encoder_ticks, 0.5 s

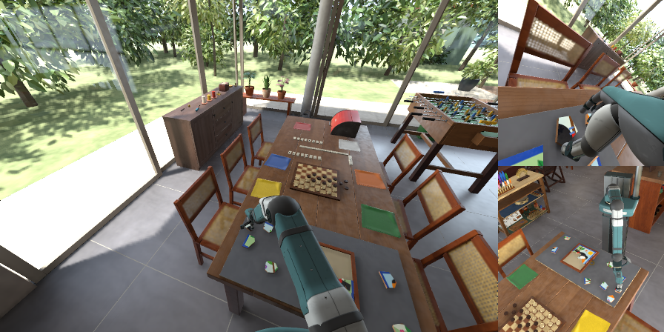R joints -21 75 75 -7 -3, 677 250 823, 3 -3 -100, 92 40 2, 44, tips 15 7 124, 15 87 125, 6 44 74. Torso joints 778. Base. Camera 26 183 1744, 79 9 -61, 11 -99 0
1810,2896,2900,1964,2012,44,15,7,124,15,87,125,6,44,74,778,0,0,2048

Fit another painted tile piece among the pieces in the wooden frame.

1811,2949,2853,1958,2012,40,15,11,124,15,84,125,6,43,74,778,0,0,2048
